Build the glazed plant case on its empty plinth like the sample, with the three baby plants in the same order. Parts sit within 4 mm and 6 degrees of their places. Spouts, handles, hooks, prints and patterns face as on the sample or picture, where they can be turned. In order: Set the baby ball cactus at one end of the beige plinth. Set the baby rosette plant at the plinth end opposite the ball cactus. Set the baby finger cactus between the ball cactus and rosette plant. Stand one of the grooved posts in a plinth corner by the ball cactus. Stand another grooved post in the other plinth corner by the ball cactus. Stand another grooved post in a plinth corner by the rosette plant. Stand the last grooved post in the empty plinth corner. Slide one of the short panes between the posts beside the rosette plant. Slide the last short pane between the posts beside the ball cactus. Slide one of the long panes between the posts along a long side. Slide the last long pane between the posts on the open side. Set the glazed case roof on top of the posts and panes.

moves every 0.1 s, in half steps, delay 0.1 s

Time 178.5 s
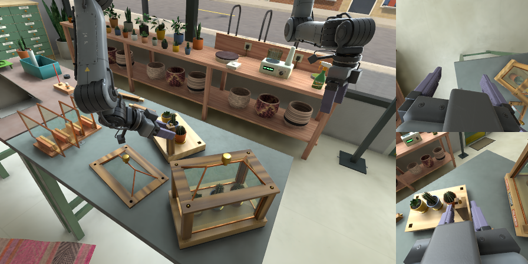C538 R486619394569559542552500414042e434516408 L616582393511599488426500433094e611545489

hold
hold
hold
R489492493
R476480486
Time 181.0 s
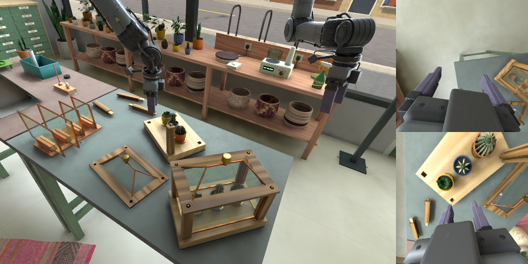C538 R464619433494600500499500400044e409494438 L616582393511599488426500433094e612545489

R484520551502516532500
R482522552502516532500
R482522552502516532500
R485522552505516532500
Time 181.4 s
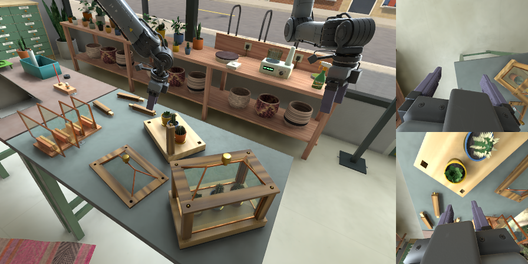C538 R460623443473596503488500401044e414504447 L616582393511599488426500433094e612545489

R485522552506516531500
R485522552506518531500
R483522553508518529500
R486526554508516529500
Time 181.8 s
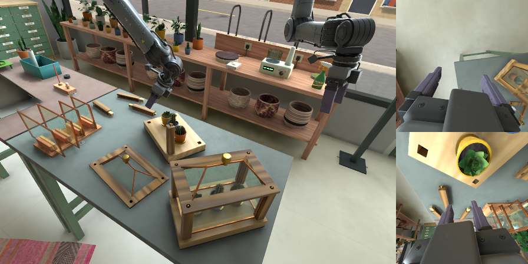C538 R457628454452587512476500403044e422514457 L616582393511599488426500433094e612545489

R486532554509516531500
R488538553510516530500
R490536546510514523500
R491530535506510518500
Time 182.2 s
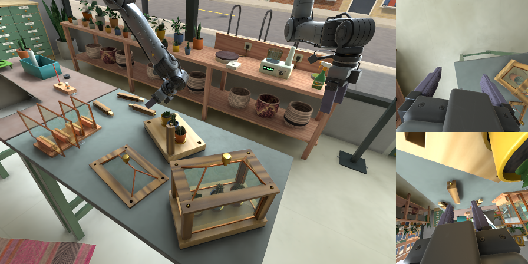C538 R454636468435571527462500407044e434524465 L616582393511599488426500433094e612545489

R494520522505508514500
R498512514503504508500
R498506507
R498502501500500500500
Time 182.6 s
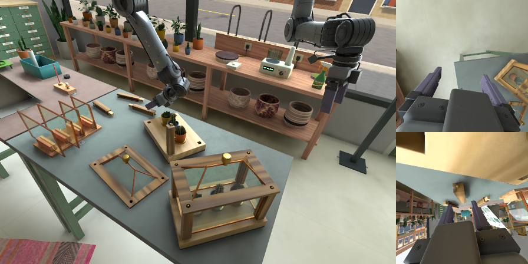C538 R453640472430564532458500409044e442529467 L616582393511599488426500433094e612545489

hold
hold
hold
hold
R500510500
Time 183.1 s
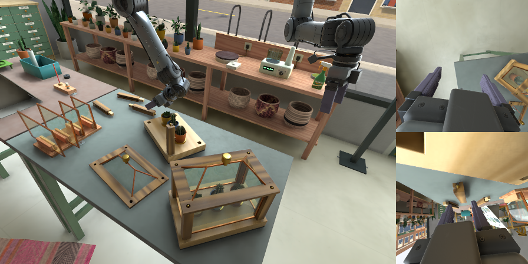C538 R453640472431564532458500409044e442529467 L616582393511599488426500433094e612545489

R500522500
R500532500
R499534498500500500460
R500526500500502500460
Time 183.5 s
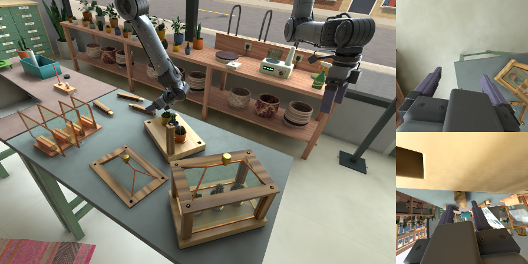C538 R452645473430564532458500409044e445532465 L616582393511599488426500433094e612545489

R502518499500502500460
R500508500500500500500
R500502500500500500469
hold
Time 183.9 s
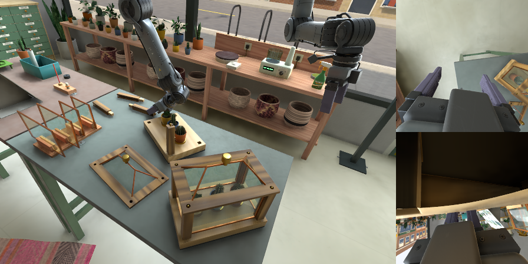C538 R452648472431564533457500410023e448534464 L616582393511599488426500433094e612545489

hold
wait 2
R502484499
R503466498499498498500
R504452492499490496500
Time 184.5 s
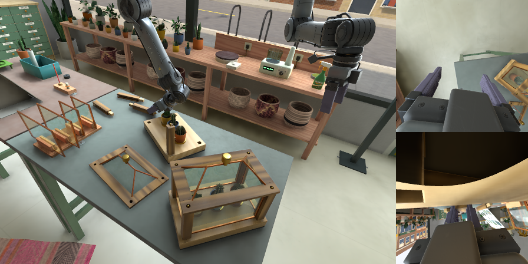C538 R453646472431565533457500410023e447533465 L616582393511599488426500433094e611545489

R511446481497484492500
R519444472495476486500
R524448469495470484500
R525452468497470482500
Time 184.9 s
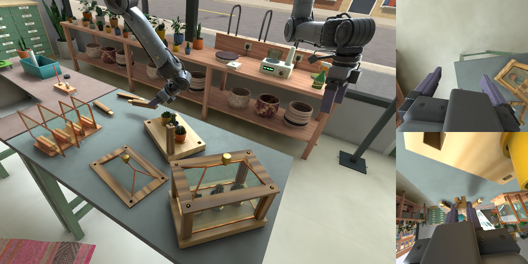C538 R456634468433571520471500404023e437527463 L616582393511599488426500433094e611545489

R530454467497470482500
R528456468498470481500
R528456468501470482500
R530456470501468482500
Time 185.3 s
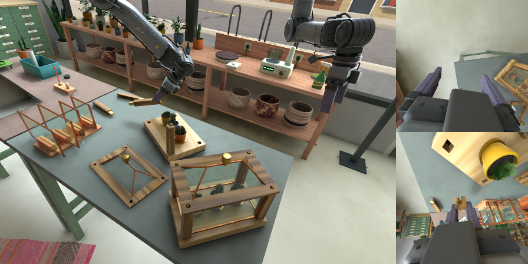C538 R462624460441581503494500400023e428522449 L616582393511599488426500433094e612545489

R530456470501468482500
R528456468501470482500
R530456470504470482500
R531456471505470484500
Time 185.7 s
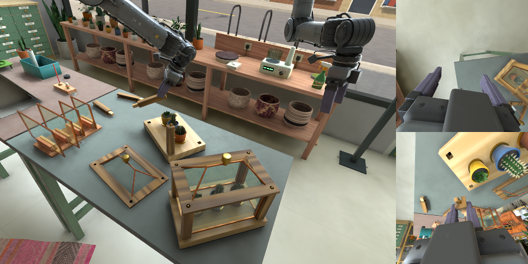C538 R469614454454588491518500402023e425517432 L616582393511599488426500433094e612545489

R532456473507470482500
R530458474507468482500
R529460472507468482500
R530466474509470483500
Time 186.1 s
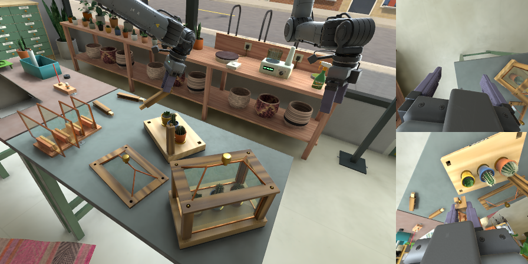C538 R476604447470594486542500409023e425511416 L616582393511599488426500433094e612545489

R529470472511470484500
R529472475511470484500
R529472475510470487500
R528472474511470489500e519456440
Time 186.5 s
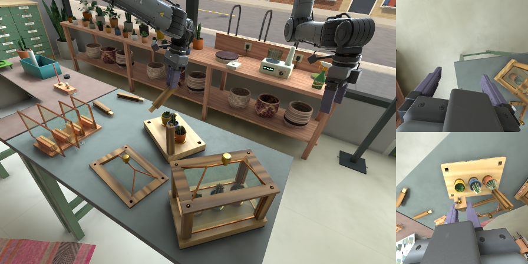C538 R483597442485598488561500421023e431505399 L616582393511599488426500433094e612545489

R524472479513470487500e508444451
R529472472513470487500e485450481
R530472477516470488500e469462509
R528474478516468488500e481468505
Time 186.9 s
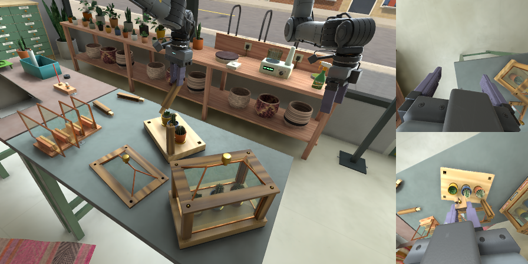C538 R489591436496600496578500437023e431495391 L616582393511599488426500433094e612545489

R529476475514468489500
R529478475515470491500
R527482476517470492500
R526484478518470494500
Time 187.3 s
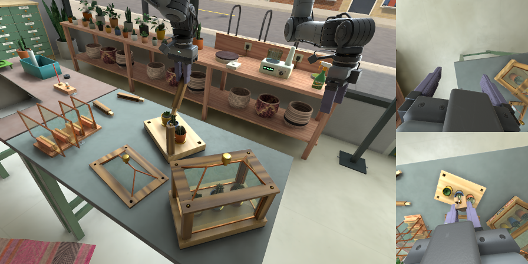C538 R495586431504600508591500458023e429489389 L616582393511599488426500433094e611545489

R526488478518470494500
R526492478519468495500
R524498479519468495500
R526506478518470497500
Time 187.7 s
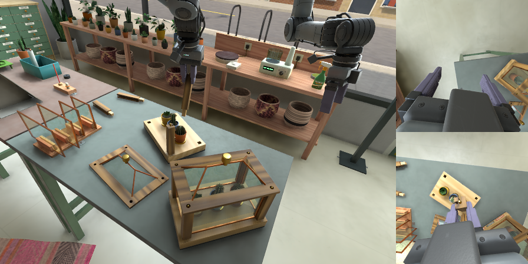C538 R500584426505597524598500481023e433486384 L616582393511599488426500433094e612545489

R524516479517470499500
R524528479518468501500
R523536477518468501500
R523542477518470501500
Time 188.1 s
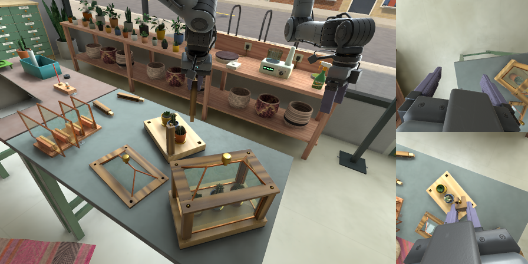C538 R506589422498593538600500505023e443488378 L616582393511599488426500433094e612545489

R522544476520470502500e578524473
R522544476518470504500e584524475
R522542476516470505500e591526480
R520544477518468507500e602522484
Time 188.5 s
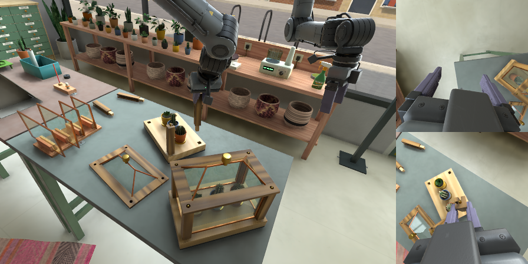C538 R510598416486586549596500527023e460494372 L616582393511599488426500433094e612545489

R519542475516468508500e605522492
R516536478512474506500e591522500
R512530483509480505500
R509520488508486504500
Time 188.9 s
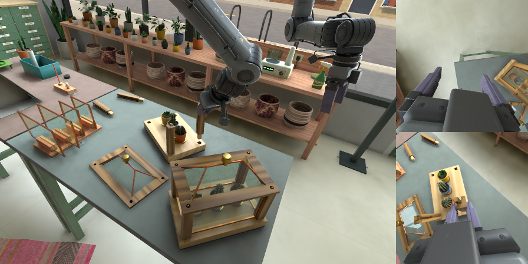C538 R514607411471579554588500547023e481499370 L616582393511599488426500433094e612544489

R507512492504492502500
R500506497501496502500
hold
hold
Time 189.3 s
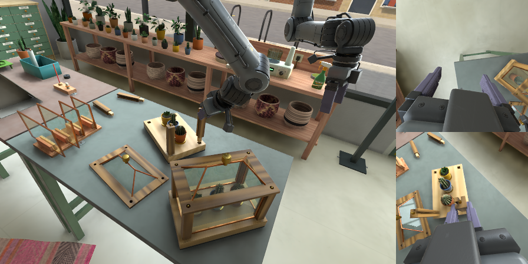C538 R515609410466577555585500552023e489501371 L616582393511599488426500433094e612544489

R502498499
hold
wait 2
R498506501
R500510503
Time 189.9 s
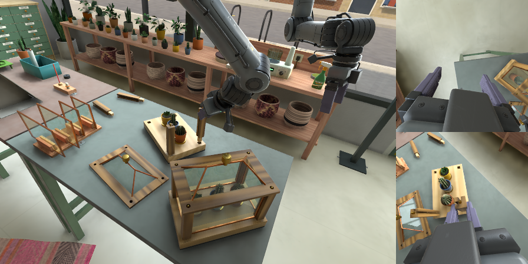C538 R515609410467577555585500552023e490501371 L616582393511599488426500433094e611544489

R501510502
R500510500
R500512500
R498512501497500500500
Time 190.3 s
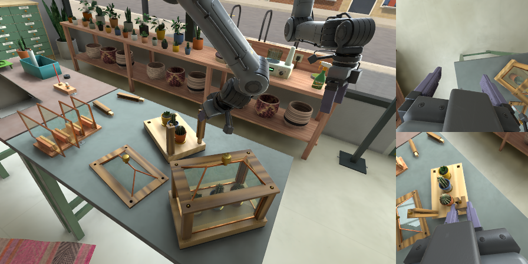C538 R515611410467577555585500552023e490502372 L616582393511599488426500433094e611544489

R497514502
R497520502496500498500
R497522502
R497522502
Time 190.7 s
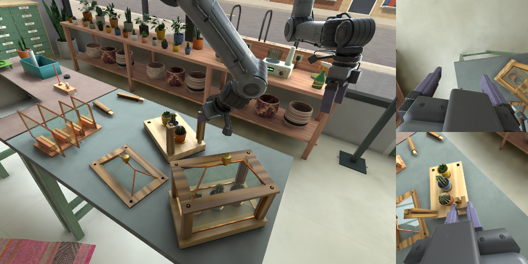C538 R515614411467577554585500552023e491504372 L616582393511599488426500433094e611544489

R497524502
R497526502
R497526502
R497522502
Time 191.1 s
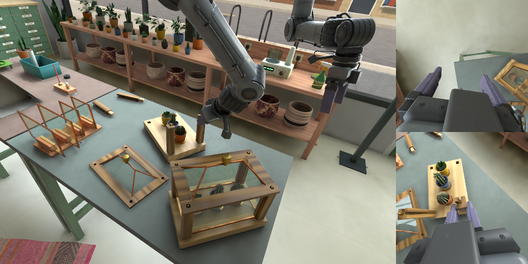C538 R515618411467578554585500552023e492506374 L616582393511599488426500433094e611544489

R497520502
R495522504
hold
hold
hold
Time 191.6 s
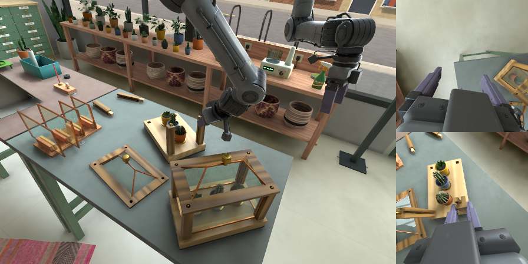C538 R515618410467577555585500552023e494507374 L616582393511599488426500433094e611544489

R497512502496500498500
R498506501500500500521
R500504500
R498502501
hold
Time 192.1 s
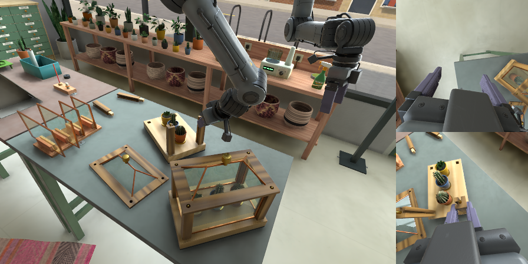C538 R515618410466576555585500552023e494507374 L616582393511599488426500433094e611545489

hold
hold
hold
hold
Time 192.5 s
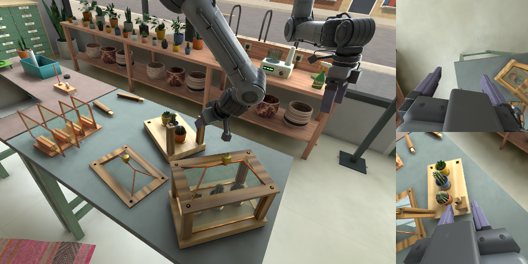C538 R515619410467577555585500552044e494507374 L616582393511599488426500433094e611544489

R504490492
R509476483
R516460472
R518448471
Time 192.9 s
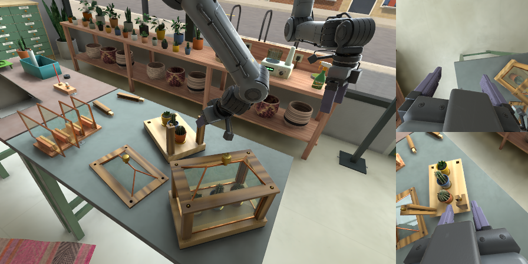C538 R516615408467577555585500552044e493505373 L616582393511599488426500433094e611544489

R516444478
R507446489
R500460497
R500476500
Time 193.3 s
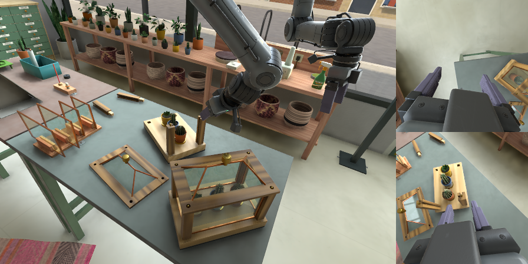C538 R519603404467577555585500552044e492498369 L616582393511599488426500433094e611544489

R500490500
hold
hold
hold
B500501499
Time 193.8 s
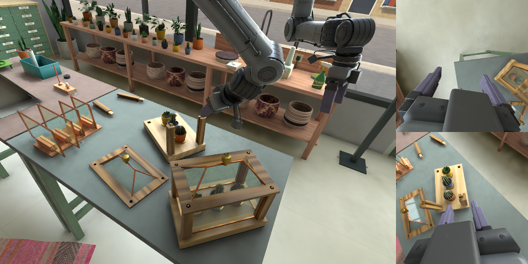C538 R519601404467577555585500552044e490496368 L616582393511599488426500433094e611544489

B500501495
R501500502 B500500486
B500499475
B500500465
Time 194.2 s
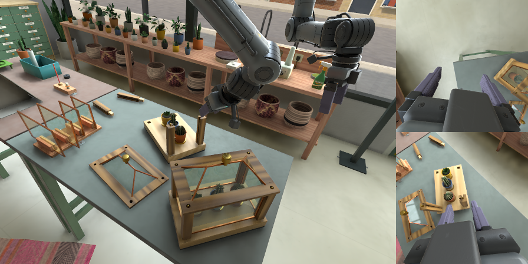C538 R517601404468577556587500550044e488496369 L614582391511599488424500435094e612544488

B500500456
B500500447
B500500440
B500500434
